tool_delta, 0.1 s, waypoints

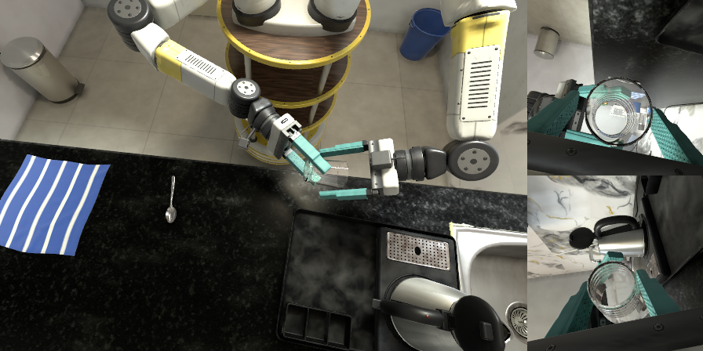R 128 534 211, 67 5 -74, -11 99 -3, 57. L 144 538 213, -90 44 6, -9 -5 -99, 95. Camera 694, 0 93 36, 100 -1 0

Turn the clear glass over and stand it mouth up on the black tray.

R501500500499499499491 L500500502500502500460
